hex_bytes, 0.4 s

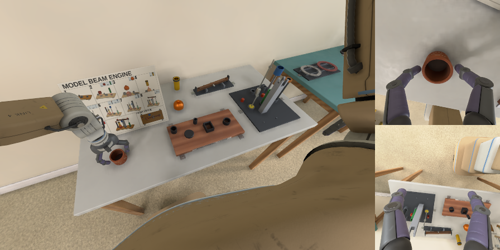R 437 304 231, 0 100 0, -90 0 -43, 126, tips 0 -74 146, 0 74 147. L -305 569 245, 0 100 0, 76 0 64, 70, tips 0 44 146, 0 -43 147. Base. Head -25 54. Camera 1383, 0 81 59, 100 0 0

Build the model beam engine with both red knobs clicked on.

8008008008008008000008008008008008008008008008008008008008ED80078E7F58008697FC800800800800800
